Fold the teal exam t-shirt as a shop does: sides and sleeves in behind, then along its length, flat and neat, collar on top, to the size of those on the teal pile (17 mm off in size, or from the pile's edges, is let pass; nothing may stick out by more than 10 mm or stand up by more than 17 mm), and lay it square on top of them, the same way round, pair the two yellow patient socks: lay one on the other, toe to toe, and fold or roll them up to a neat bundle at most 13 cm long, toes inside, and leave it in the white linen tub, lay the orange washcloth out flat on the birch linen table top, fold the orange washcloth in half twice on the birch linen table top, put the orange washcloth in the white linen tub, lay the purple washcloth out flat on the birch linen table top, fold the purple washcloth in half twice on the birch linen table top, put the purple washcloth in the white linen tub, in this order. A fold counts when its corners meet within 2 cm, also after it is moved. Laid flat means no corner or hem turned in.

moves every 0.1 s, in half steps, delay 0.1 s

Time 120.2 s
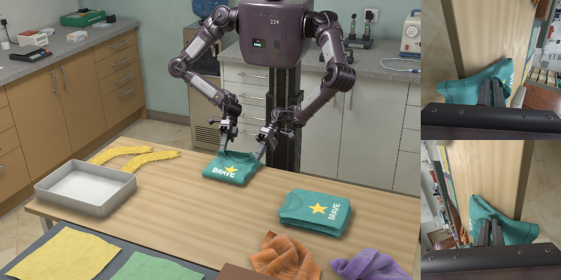C528 R498738661475552418516585549004e455676757 L532738643448553433468415458004e609652641

R504506506488496503500 L504504506488504508500e493532516
R504504506489496504500 L502504505491504507500
R502502505 L502502505494502504500
hold
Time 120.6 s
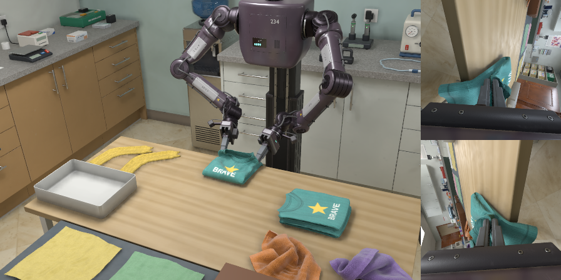C528 R499739662476544414512590543004e457677757 L533739643443544431472410466004e608660645

hold
hold
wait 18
R502498501500500500514 L502498501500500500514
Le513504501
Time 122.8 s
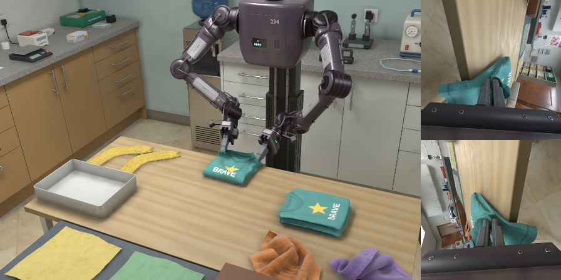C528 R499739662476544414512590543004e457677758 L533739643443544431472410466004e607660646

hold
hold
Le505504502
hold
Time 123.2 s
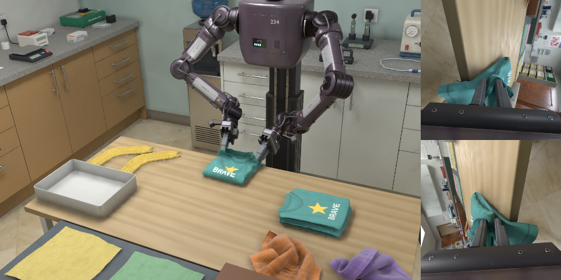C528 R499739662476544414512590543018e457677757 L533739643443544431472410466018e609661646

hold
hold
L501498503e514504504
Le519508506
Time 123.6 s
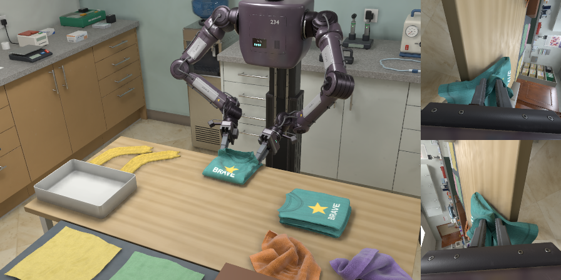C528 R499739662476544414512590543018e457678757 L533739643443544431472410466018e609662646

R501498503
R501496503 L501496503e514504504
Le519508506
R501496503 L503496503
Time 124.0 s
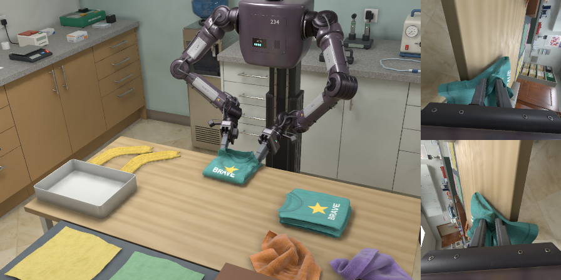C528 R499738662476544414512590543018e457677758 L533739643443544431472410466018e613663647

R502496505 L504496506e515506506
R504496511 L505496509e518510510
R505496513 L509496510e516510509
R506496516 L511496514e514510508
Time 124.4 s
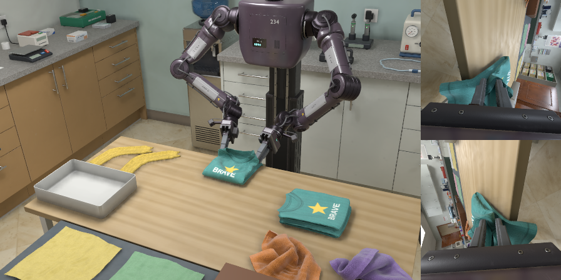C528 R500738664476544414512590543018e457677758 L534738644443544431472410466018e616665649

R506496520 L512496516e515512511
R507496525 L515494520e517512512
R508494526 L516494522e516512513
R510494528 L517496525e521516518
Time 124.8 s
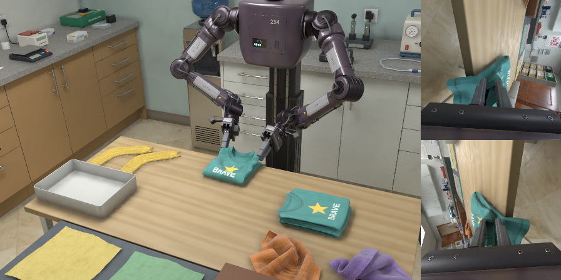C528 R501737668476544414512590543018e457677760 L537737648443544431472410466018e620667651

R509496530 L517494525e528518521
R511494531 L519494526e532518523
R510494528 L520494524e529516524
R505496518e503502514 L512496516e516510513
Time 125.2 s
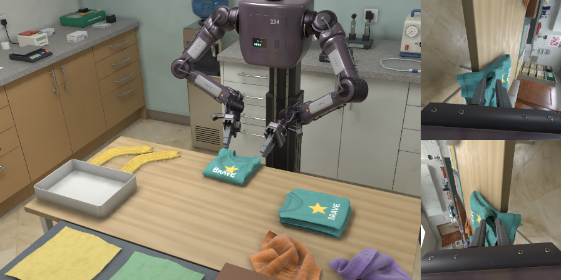C528 R503736674476544414512590543018e457678763 L541736653443544431472410466018e626671655

hold
hold
hold
hold
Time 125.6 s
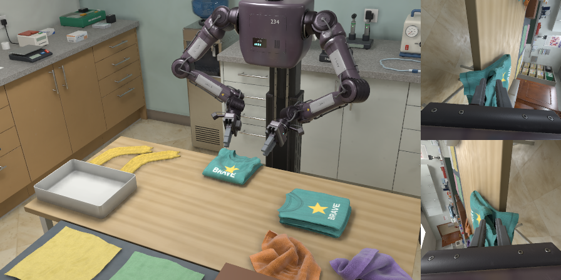C528 R503736676476544414512590543018e458678764 L542736654443544431472410466018e628673657

hold
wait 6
R503502503493498501512 L503502503496502505512
R504504506488496501500e507506514 L504504506492504508500e509512515
R504504506488494503500 L505506509490506509500
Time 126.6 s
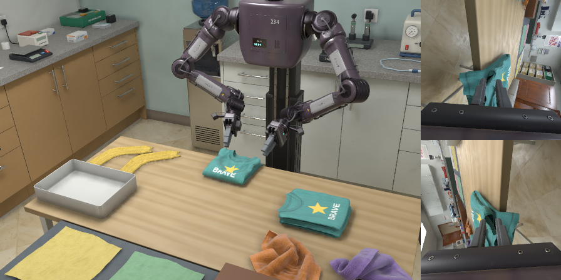C528 R503736676476543413511591541018e458678764 L542736655442543430473409467018e628673658

R504504506488494503500e508506517 L505506509490506509500e512514518
R503504503486494503500 L502506505490506509500e512514518
R503504503486494503500e510506513 L501506503489506510500
R504502502485494504500 L500502504489506510500e509512519
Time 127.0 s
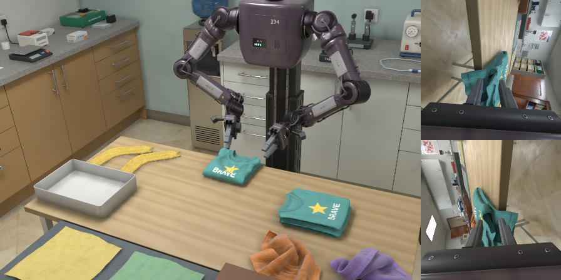C528 R504737676479533408508594532030e460680768 L542738656437533430478406475030e630676662

R504502502485494504500e510508511 L500502504489506510500
R502500501486494503500 L501500503490506509500e508510517
R501498498488494501500e506504511 L496498500491506507500
R500496491493498501500 L493500495493502506500e506506511
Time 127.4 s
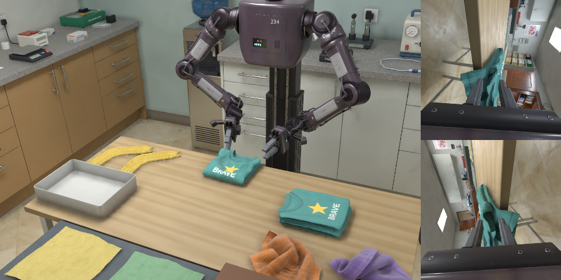C528 R504738676483522404504597522030e462681770 L542738656431522431484403484030e632679666

R497498488496500500500e507506505 L489498491e505506509
R497496481 L488498488499500502500e502502505
R496498479497500501500 L485498485499500502500e501502503
R496498479 L485498485497500501500e500504504
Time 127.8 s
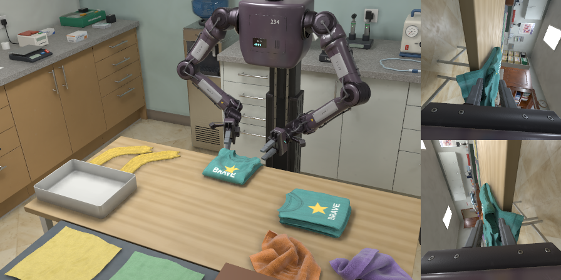C528 R504738673484518403503598518030e464682771 L540738654430518431487402487030e632680667

R497498481 L487500485497500501500e500504504
R496496483 L488498488e501500503
R498498484 L488496488e504500502
R498496484 L490496489e504500502
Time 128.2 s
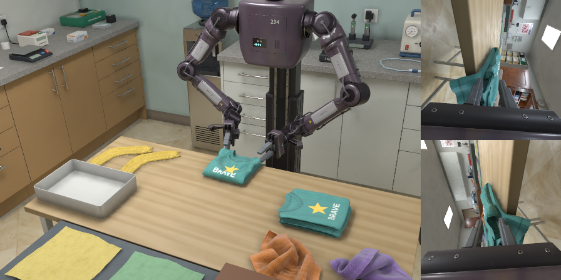C528 R503737669484517403503599517030e464683769 L536738651430517431488401488030e632681669

R498496484 L490496489e504500502
R497496486 L490494489e503500503
R499496488 L491496492e503500503
R499496493 L495496496e502500501
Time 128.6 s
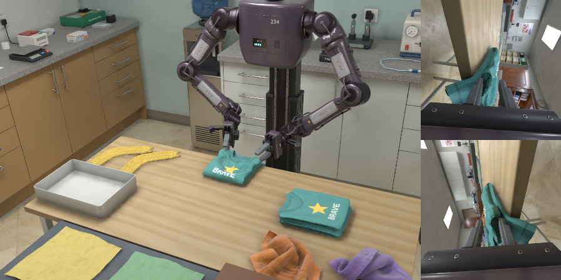C528 R502737665484517403503598517030e464683767 L534738648430517431488401488030e633681669

L498498499e502500501
hold
hold
hold
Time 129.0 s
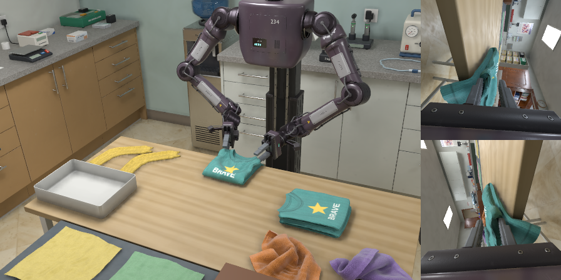C528 R502736664484517403503598517030e464683766 L533737647430517431488401488030e634681670

hold
hold
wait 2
R502498501498500499495 L501498503500500500495
hold
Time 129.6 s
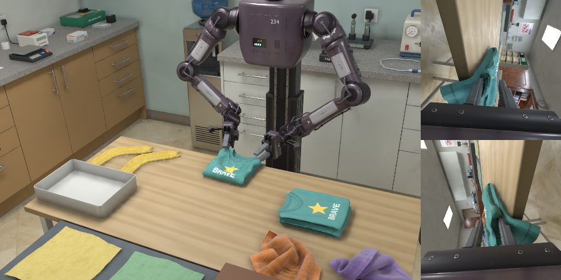C528 R502736664484517403503599517030e464683766 L533737647430517431488401488030e634681670

hold
R501500503500500500495
L500500500500500500495
R501498503500500500495 L500500500500500500495
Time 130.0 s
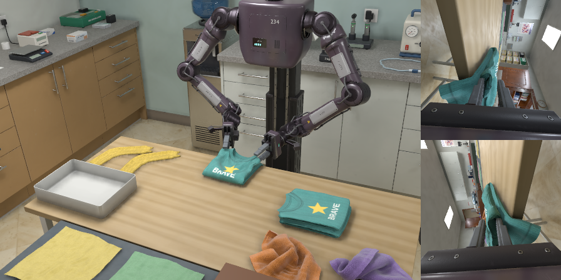C528 R502736664484517403503599516020e464683766 L533737647430517431488401488022e634681670

L501498503500500500495
R500500500500500500495 L501498503500500500495
R500500500 L501498503500500500495
R499498502499500502497 L502498501499500502495
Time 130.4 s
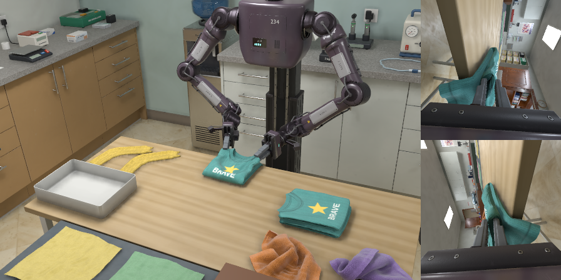C528 R502737664484517403503599517010e464683766 L533737647430517431488401488012e634681670

R501498503 L502500501499500502496
R501500503500500500497 L499500502500500500497
L499498502500500500497
hold
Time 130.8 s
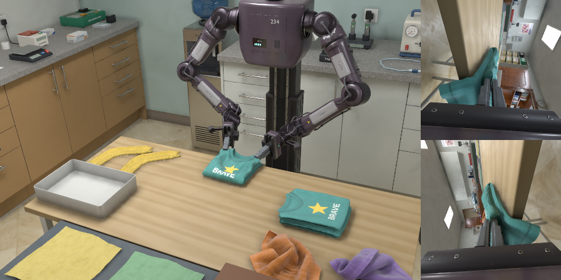C528 R502736664484517403503599516002e464683766 L533737647430517431488401488003e634681670

hold
R502498501
R502498501500500500504
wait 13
R501498503 L501498503
R502498505 L502498505e507502505
R503498508 L503498508e513502510
R503498508 L505496509e512502512
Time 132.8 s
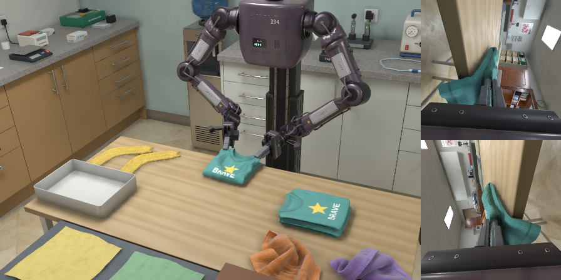C528 R502736664484517403503599516002e464683767 L533737647430517431488401488003e634681670

R503498508 L507496509
R503498508 L507496509
R503496508 L506496511
R504496511 L506496511
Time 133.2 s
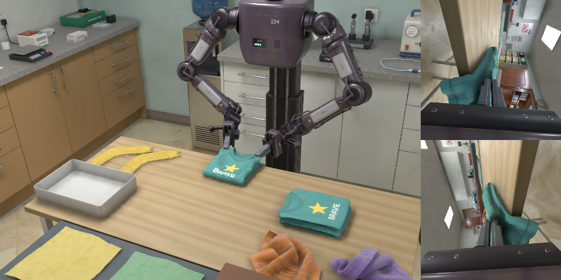C528 R503736666484517403503599516002e464683767 L534737649430517431488401488003e636682672

R504498511 L506496511
R503498508 L504496511e509502508
R503496508 L505496509e512502512
R503496508 L505496509e510502511
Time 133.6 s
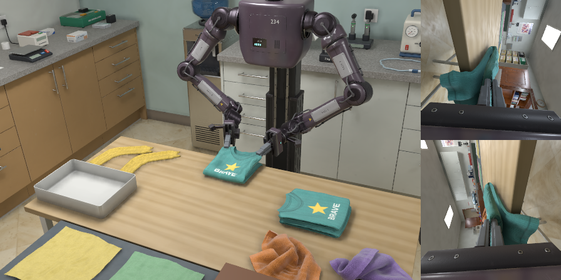C528 R503736667484517403503599516002e464683768 L535736651430517431488401488003e637682673

R503498508 L505496509e508500508
L503498508
hold
R501500503
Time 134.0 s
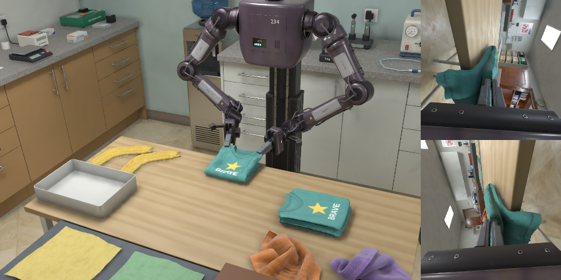C528 R504735668484517403503599516002e464683769 L536735652430517431488401488003e639682675

L502498501
hold
hold
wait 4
R498488495503500499500 L496490494502500496500
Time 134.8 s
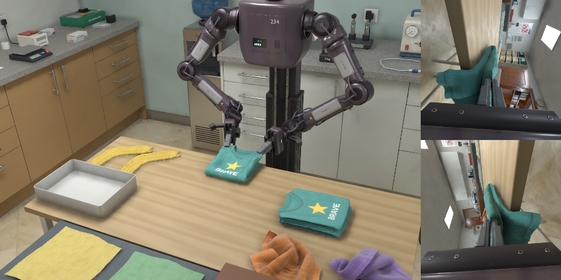C528 R504735669484517403503599516002e464683769 L536735652430517431488401488003e639682675

R494480489506500501500 L492480488504500495500
R490476483507500499500 L490476483504500495500
R489472480507500499500 L488474482504500495500
R488470477509500500500 L488470477505500493500
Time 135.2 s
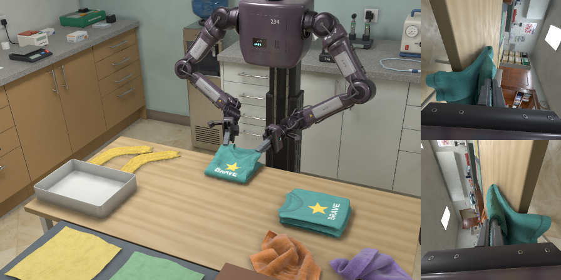C528 R502731665484521403504598521002e461681768 L534731649430521431485402486003e640680673

R488468477509500500500 L488470477507502494500
R487466475509500500500 L487468475507502494500
R486466472510500498500 L485466474508500492500
R484466471510500498500 L483464469508500491500
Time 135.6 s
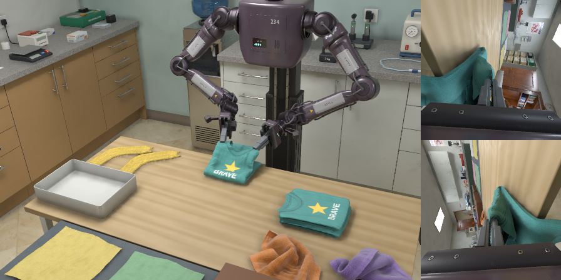C528 R499725660484528405504596527002e457677767 L531725643431527433480404481003e642675668

R483464469512500499500 L481464468508500491500
R481462468512500499500 L481462468508500492500
R482460466512500499500 L481462468508500492500
R480460465512500499500 L482460466508500491500e500468470
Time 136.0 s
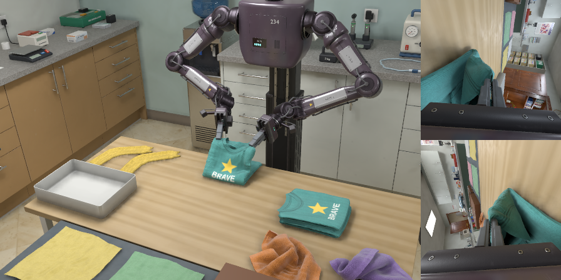C528 R495717652484536408506593535002e452672765 L527717636433536435474407475003e643670663

R481458463512498497500e473466482 L480458465508500491500
R481458463514498497500 L479458463508500491500
R479460463514500497500 L479458463510500491500
R479464463512500497500 L479462463510500491500
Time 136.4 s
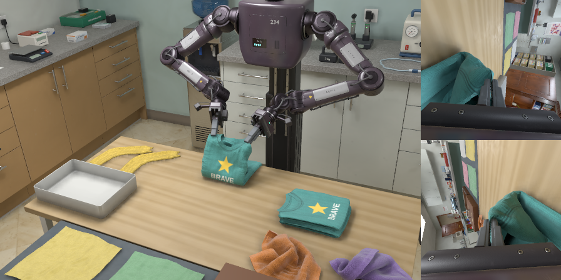C528 R491709645486544411507590543002e447665762 L522709628436544437469410470003e643664657

R480470461513500499500 L477470462508502491500
R478476460513500499500 L476478459508502491500
R477482457512500497500 L477484457509500489500
R475488457512498497500 L477488457508500491500
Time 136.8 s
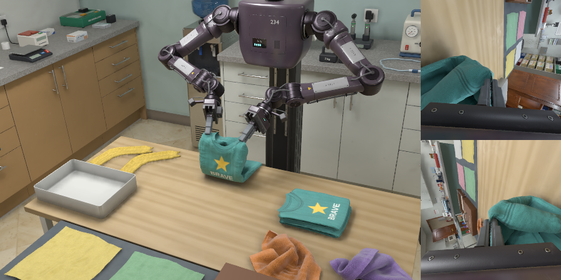C528 R485702634486553417509585553002e445663757 L517702618440553440462415463003e640661654

R474490456512498499500 L475488457510500491500
R475492457512500499500 L475492457508500491500
R478494455512500499500 L475494457508500492500
R479496458512500499500 L476496459508502492500
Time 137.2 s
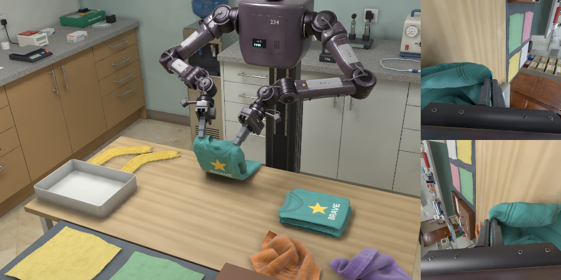C528 R479700624487561421510580560002e447664748 L511700607444561444457421458003e631663651

R480498461509500500500 L478498460508502492500
R481500463509500500500 L481500463505500493500
R480504465509500500500 L481502468505500493500e456490485
R481504468507500499500 L483504469505500493500e458488486
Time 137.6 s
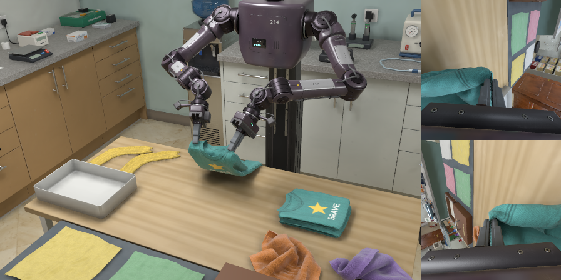C528 R474700614488566426511575566002e451664738 L506700598447566448452425454003e621663648

R484506471507500499500 L484506471504500495500
R486506477506500501500 L485506474504500495500
R489504480504500500500 L488504477503500497500
R494502489 L494500489
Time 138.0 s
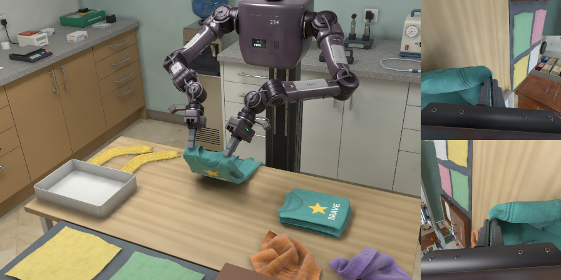C528 R471702608488570430511571569002e453663731 L502702591449570450449429451003e613661646

L500500500
hold
hold
hold
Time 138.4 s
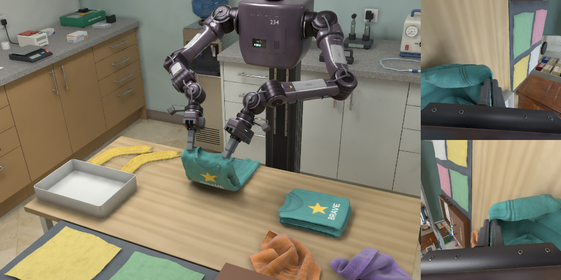C528 R470702607489571430511571570002e454662729 L501702590449571450449429451003e612660645

hold
R501500503
hold
hold
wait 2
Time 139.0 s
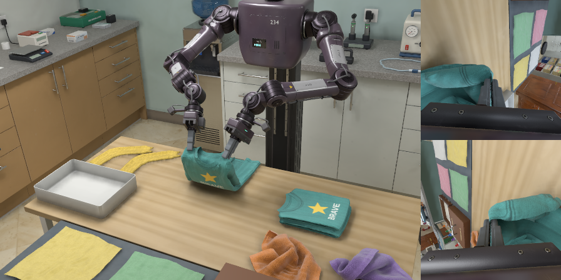C528 R470702607488571430511571570002e454663729 L501702590449571450449429451003e612660645

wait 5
L503498503 B501500500
R502498505 L504498506 B502500500
R503498508 L503498508 B503500500
R504498511502500501500 L505498509 B504500500
R506498511 L507498509 B505500500
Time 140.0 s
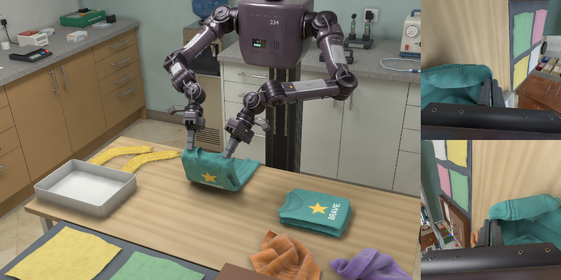C528 R470702607488571430511571570002e454663729 L501702591449571450449429451003e612660645

R508498512 L508500512 B506500500
R509498515 L507500514 B507500500
R509498515 L508498517 B508500500
R508498517 L510498517 B509500500
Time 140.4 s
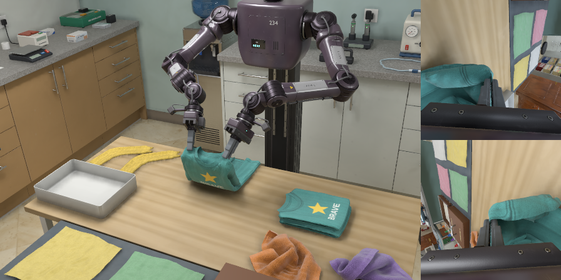C528 R470702607488571431511570570002e452663728 L502702591449571450449429451003e613661643

R509500519 L510498517 B510500501
R510498522 L509498519 B510500501
R510498522 L510498522 B511500500
R512498523 L514498523 B512500500
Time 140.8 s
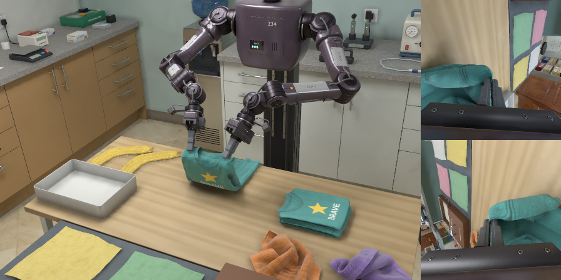C528 R470702607488571431511570570002e449664727 L502702590449571450449429451003e613662640

R512498523 L513498525501500498500 B513500500
R511498524 L513500525 B513500500
R513500525 L513500525 B514500500
R516500529 L515498526 B515500501
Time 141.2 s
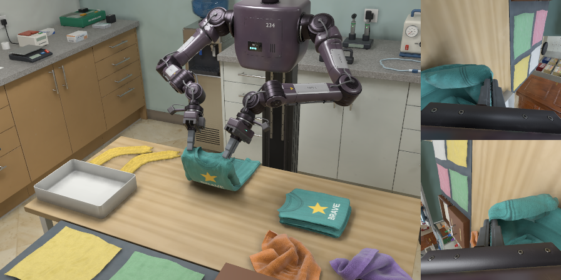C528 R470702606488571431511570570002e446665725 L502702590450571451449430451003e614663636

R516498529e493496512 L514498528 B515500501
R514498528 L514500528 B515500500
R513498530 L515498531 B516500500
R515500531 L515498531 B516500500
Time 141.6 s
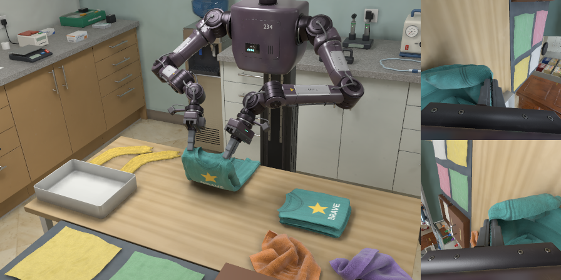C528 R470702606488571430511571570002e441664723 L502702590450571450449430450003e614663632

R515500531 L516498529 B516500500
R515498531 L515498531 B517500500
R517498531 L515498531 B517500501
R515500531 L515500531 B517500501
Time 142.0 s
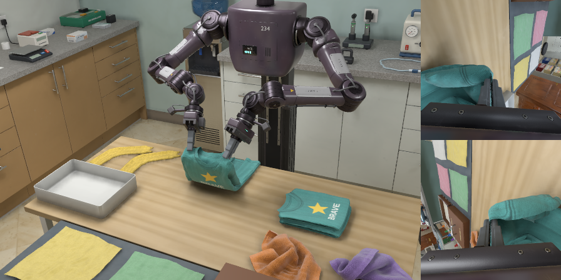C528 R470702606489571430511571570002e437665720 L502702590450571450449430450003e615664626

R515498531 L517500531 B517500500
R517498531 L517498531 B517500500
R517498531 L515498531 B516500500
R515498531 L515498531 B516500501
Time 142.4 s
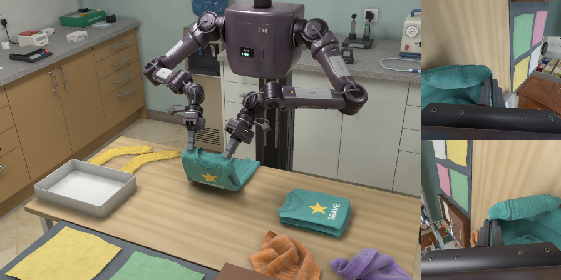C528 R470702606489571430511570570002e433666717 L502702590450571450449430450003e615665621

R515500531 L515498531 B516500501
R516500529 L515500531 B516500500
R514498528 L516500529 B516500500
R514498528 L514500528 B516500500
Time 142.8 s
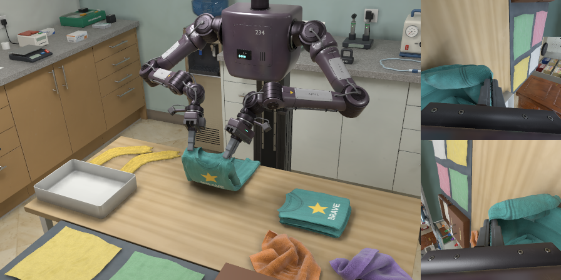C528 R471702606489571430511570570002e429666715 L502702590450571450449430450003e615665617

R514500528 L514500528 B515500500
R512500527 L513500525 B514500500
R513498525 L513498525 B514500501
R513498525 L513498525 B513500501
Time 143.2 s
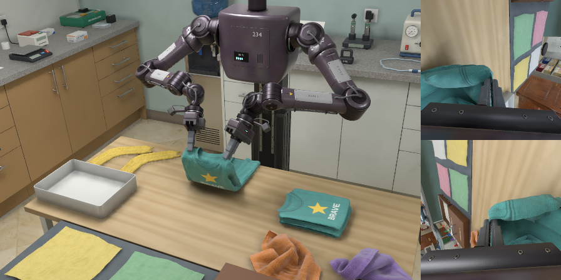C528 R470702605489571430511570570002e425666712 L502702589450571450449430450003e614666612

R512500523 L512498523 B512500500
R510500522 L510498522 B511500500
R510498522 L511498520 B511500500
R511498520 L509500519 B510500500
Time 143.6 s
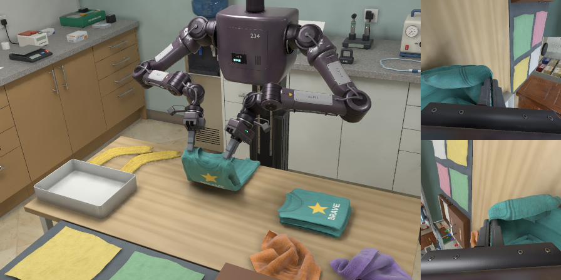C528 R470702605489571430511570570002e422665709 L502702589450571450449430450003e614666608

R510500517 L510500517 B509500500
R509500515 L508500517 B508500500
R507498514 L507498514 B508500500
R505500513 L508498512 B507500500
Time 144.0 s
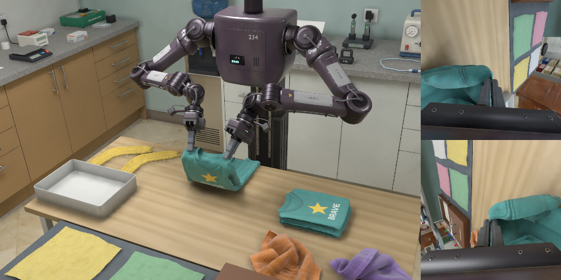C528 R471702605489571430511570570002e420665707 L502702589450571450449430450003e614666606

R504500511 L506500511 B505500501
R505498509 L504500511 B504500501
R505498509 L505498509 B503500500
R504498506 L504498506 B502500499
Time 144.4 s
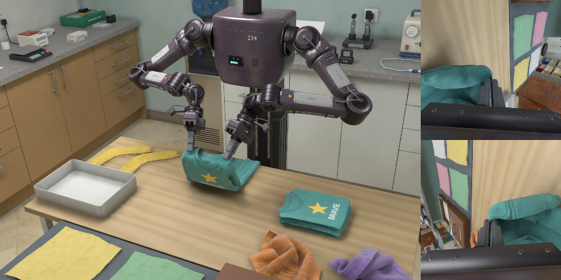C528 R471702605489571431511570570002e419665706 L502702589450571450449430450003e614666604

R502500505
hold
hold
hold
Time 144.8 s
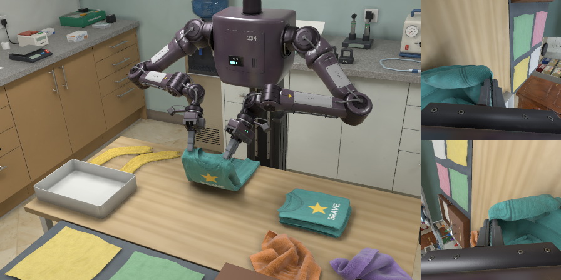C528 R471702605489571431511570570002e419665706 L502702589450571450449430450003e613666604

hold
hold
hold
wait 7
R499506497504502500500 L499504497503498497500
